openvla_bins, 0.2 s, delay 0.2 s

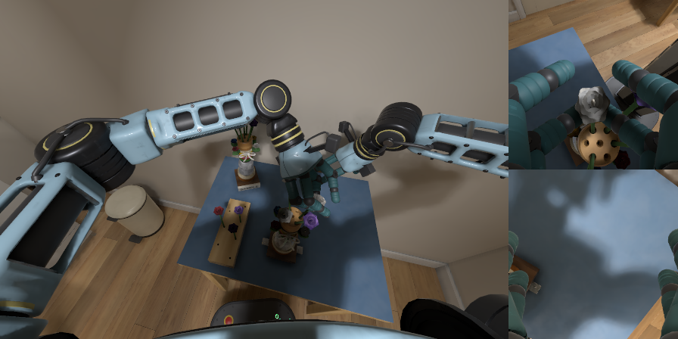R 238 4 547, -10 37 92, 94 -26 21, 112, tips 18 -65 131, 19 65 131, -19 64 131, -19 -65 131. L 136 69 377, 49 86 15, -67 48 -56, 27, tips 19 22 131, 19 -22 131, -19 -9 128, -19 9 128. Base. Camera 650, 0 -63 -78

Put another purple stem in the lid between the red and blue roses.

128 128 128 128 128 128 255 128 128 128 128 128 128 128 128 128 128 128 128 128 128 128 128 128 128 71 128 128 128 128 129 128 128 122 130 128 135 130 128 128 128
